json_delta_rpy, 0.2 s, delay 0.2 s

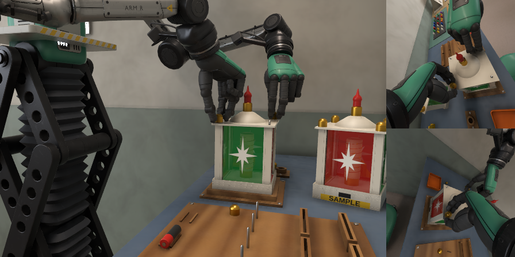R 370 26 973, 3 3 -100, 39 92 4, 18, tips 15 30 124, 24 63 125, 6 63 125, -10 41 57, -22 41 52. L 475 131 976, -5 5 -100, -26 96 6, 19, tips 15 -30 124, 24 -63 125, 6 -64 125, -10 -40 60, -22 -40 55. Base. Camera 523 -604 1028, -31 94 -13, 95 31 0

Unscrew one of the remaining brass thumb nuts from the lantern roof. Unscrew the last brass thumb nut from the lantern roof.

{"right": {"position": {"x": 0.2, "y": -1.0, "z": -0.8}, "rotation": {"roll": 0.2, "pitch": 2.0, "yaw": -22.4}, "grip": 0.11, "thumb": {"thumb_x": 0.0, "thumb_y": 2.2, "thumb_z": 0.0}, "index": {"index_x": 0.0, "index_y": -2.2, "index_z": 0.0}, "middle": {"middle_x": 0.0, "middle_y": -2.6, "middle_z": 0.0}, "ring": {"ring_x": 0.3, "ring_y": -1.0, "ring_z": 2.5}, "little": {"little_x": 0.0, "little_y": 0.1, "little_z": 1.7}}, "left": {"position": {"x": -0.1, "y": 0.4, "z": -1.3}, "rotation": {"roll": -2.6, "pitch": -1.3, "yaw": -22.4}, "grip": 0.11, "thumb": {"thumb_x": 0.0, "thumb_y": -2.7, "thumb_z": 0.0}, "index": {"index_x": 0.0, "index_y": 2.3, "index_z": 0.0}, "middle": {"middle_x": 0.0, "middle_y": 2.4, "middle_z": 0.0}, "ring": {"ring_x": 0.0, "ring_y": -0.1, "ring_z": 1.7}, "little": {"little_x": -0.4, "little_y": -0.7, "little_z": 1.0}}}
